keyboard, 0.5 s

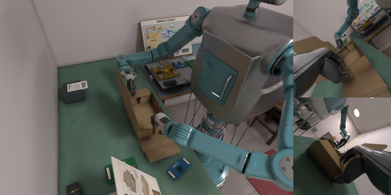R -83 658 758, 4 79 -61, 39 -57 -72, 52, tips 15 13 125, 21 80 126, 4 80 125. L 62 631 488, -17 95 27, 48 32 -81, 24, tips 15 -26 124, 21 -65 126, 4 -65 125. Base. Camera 728, 1 67 74, 100 -1 0

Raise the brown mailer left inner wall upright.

R> x15 L> d21 f29 s108 i12 e7 j9 x10 thumb 0 -2 -1 index 0 0 -1 middle 0 1 0
